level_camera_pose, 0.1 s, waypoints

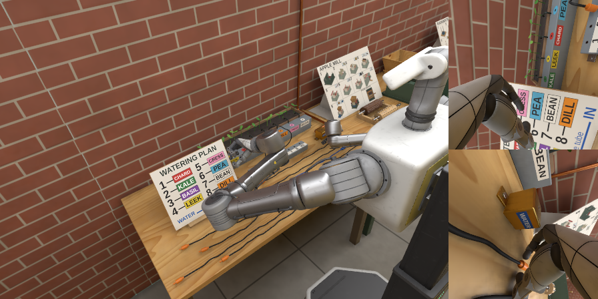R 551 997 1341, 64 75 13, -16 -4 99, 15, tips 16 28 122, 18 73 123, 7 47 80, -11 44 71. L -64 785 955, -72 68 -17, 29 7 -95, 12, tips 16 -31 122, 18 -71 124, 7 -47 80, -11 -43 72. Base. Camera 1003, -7 60 80, 99 12 0
R638749585564575513484496599015t500500500i500500500m500500500r500500500 L484696489428568483529507405012t500500500i500500500m500500500r500500500 B500500500

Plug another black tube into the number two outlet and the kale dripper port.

R638749585564575513484496599009t501504500i500496500 L484696489428567484529508405012t500500499r500500501 B501500500
